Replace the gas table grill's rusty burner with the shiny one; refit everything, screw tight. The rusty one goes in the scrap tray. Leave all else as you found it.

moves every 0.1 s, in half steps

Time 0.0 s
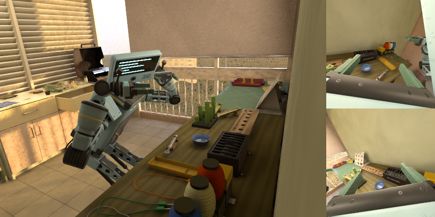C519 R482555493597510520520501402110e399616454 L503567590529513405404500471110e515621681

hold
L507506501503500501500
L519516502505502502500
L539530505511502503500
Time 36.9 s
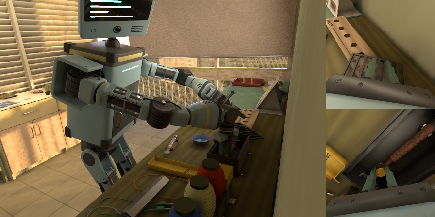C519 R563638468500600501581500558026e491569444 L610622547576564514518500402026e528565601

R500498496499392498500
R502498495499392498500
R503498496499394498500
R503498496499410498500
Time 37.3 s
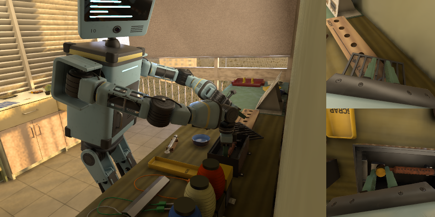C519 R563638468499600500515500599026e492568444 L610621547576564514518500402026e528565601

R503498496499432498500
R504498498500464500500
R504498498500488500500
hold
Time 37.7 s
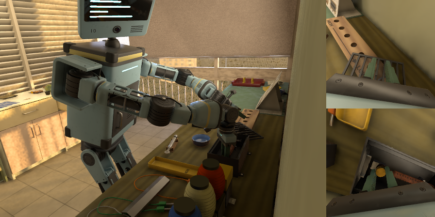C519 R563638468499600500491500600026e492567444 L610621547576564514518500402026e528565601

hold
R500500500500500500500
hold
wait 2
R502500499501528497512
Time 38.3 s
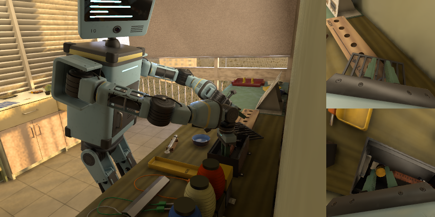C519 R563638468499600500491500600026e492567444 L610621547576564514518500402026e528565601

R504498498499556498500
R502498499500580500500
R501498502500598500500
R500500500500606500500
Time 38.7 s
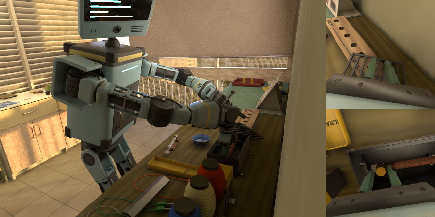C519 R563637468500600500555500584038e492567443 L610622547576564514518500402026e528565601

R500500500500606500500
R499500498500608500500
R500500500500608500500
R500500500500608500500
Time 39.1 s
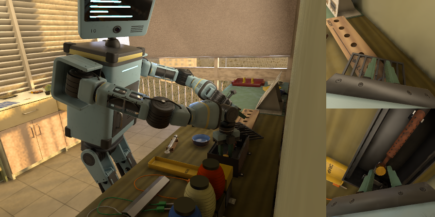C519 R563637468501600500598499518038e491568443 L610622547576564514518500402026e528565601

R500502500501608502500
R500502500498608501500
R500500500498608501500e496510506
R500498500500608500500
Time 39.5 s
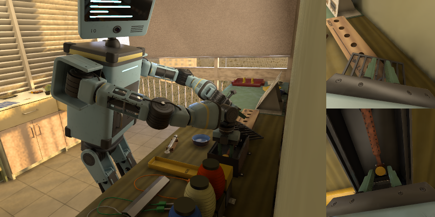C519 R563637468500600500580500441038e491570444 L610622547576564514518500402026e528565601

R500500500500608500500
R500500500500606500500
R500500500500606500500
R500500500500608500500
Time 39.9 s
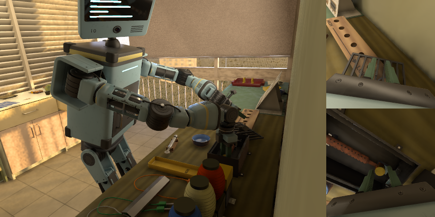C519 R563637468500600500513500401038e490571444 L610622547576564514518500402026e528565601

R500500500498608501500
R500500500498608501500
R500500500500608500500
R500502500500608500500
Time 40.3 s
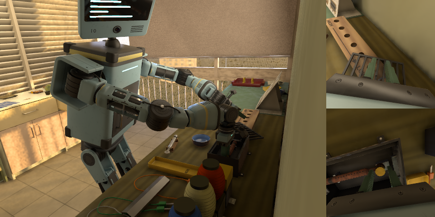C519 R563637468500600500436500423038e490572445 L610622547576564514518500402026e528565601

R500500500498608501500e497512511
R498500501500608500500
R498500501500608500500
R502500499498608501500
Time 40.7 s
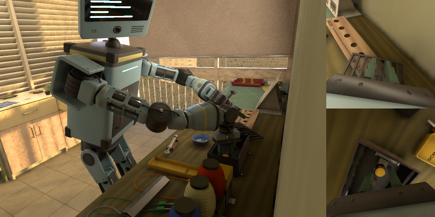C519 R563637468500600500401500483038e489575446 L610622547576564514518500402026e528565601

R501500502500608500500
R498500501500608500500
R499500498501604502500
R500500500501586502500
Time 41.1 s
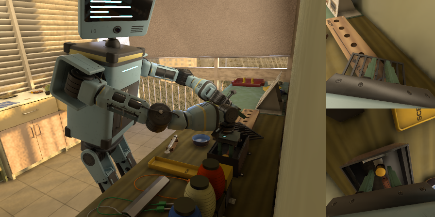C519 R563637468500600501425499566038e489576448 L610621547576564514518500402026e528565601

R500502500498562501462
R500500500500510500500
R500498500500460500500
R500498500500422500500
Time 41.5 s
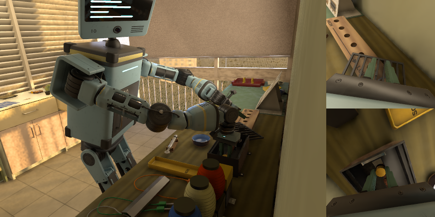C519 R563638468499600500422500563026e489576448 L610622547576564514518500402026e528565601

R500498500500400500500
R500498500502390499500
R498498501502388499500
R498498501500390500500e498498496
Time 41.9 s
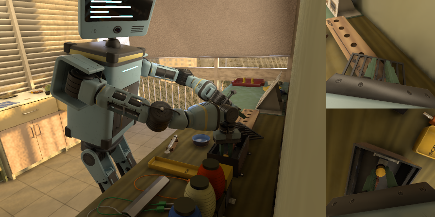C519 R563638468500600500401500486026e490574447 L610622547576564514518500402026e528565601

R498498501500390500500
R496498502502390499500
R496498502502390499500
R496498500500390500500
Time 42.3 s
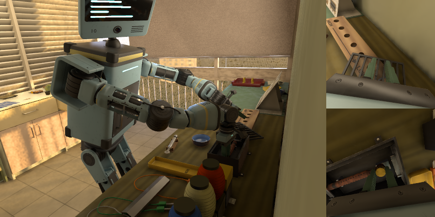C519 R564637468500600499444500417026e490573446 L610622547576564514518500402026e528565601

R496498500500390500500
R496498500500390500500
R496498500501390502500
R495498498501390502500
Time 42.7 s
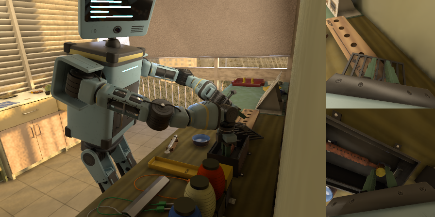C519 R564637468501600500523499403026e491571444 L610622547576564514518500402026e528565601

R495498498501390502500
R495498498500390500500
R495498498500390500500
R496498497498390501500
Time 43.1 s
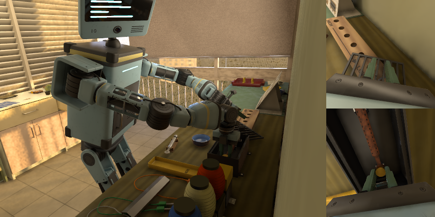C519 R563637468501600501587499451026e491570443 L610622547576564514518500402026e528565601

R495498496498390501500e501496502
R495498496498390501500
R496498497498390501500
R496498497500390500500
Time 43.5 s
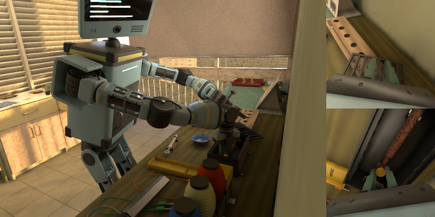C519 R563637468500600501595500532026e491569443 L610622547576564514518500402026e528565601

R498498496500390500500
R498498496500390500500
R498498496499390498500
R498498496499390498500
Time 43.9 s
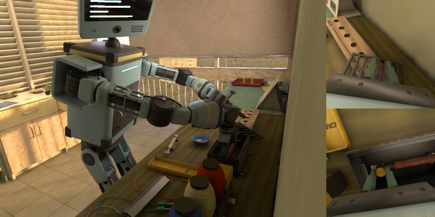C519 R563637468500600500540500592026e492567443 L610622547576564514518500402026e528565601

R499496498500394500500
R499496498500412500500
R499496498500432500500
R499496498500462500500
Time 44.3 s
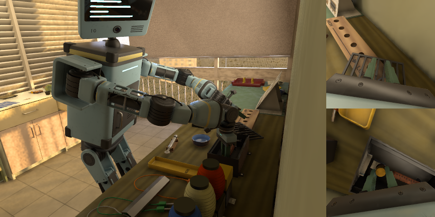C519 R563637468500600500485500599026e492566443 L610622547576564514518500402026e528565601

hold
hold
R500496500500526500512
R500496500500554500500
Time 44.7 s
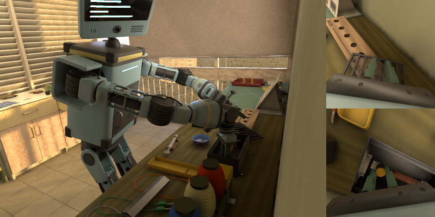C519 R563637468500600500487500599026e492566443 L610622547576564514518500402026e528565601

R500496500500580500500
R498502501500600500500e497512499
R500504500500608500500
R500502500500610500500
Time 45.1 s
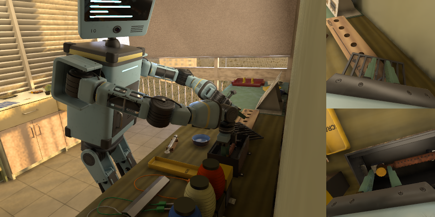C519 R563637468500600500562500578038e492568443 L610622547576564514518500402026e528565601

R500498500500610500500
R500500500500608500500
R500500500500610500500
R500500500500610500500
